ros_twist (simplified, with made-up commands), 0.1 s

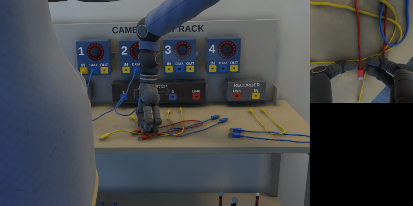R 711 -316 806, -10 9 -99, -95 -30 7, 25, tips 0 -25 158, 15 23 160, -15 23 160. Camera -501 -284 1294, 95 -5 -30, -6 -100 -3

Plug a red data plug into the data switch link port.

twist: {linear: {x: 0.000, y: 0.000, z: 0.000}, angular: {x: 0.00, y: 0.00, z: 0.00}}
gripper: {position: 0.025}
thumb: {thumb_x: 0.000, thumb_y: 0.000, thumb_z: 0.000}
index: {index_x: 0.000, index_y: 0.000, index_z: 0.000}
middle: {middle_x: 0.000, middle_y: 0.000, middle_z: 0.000}
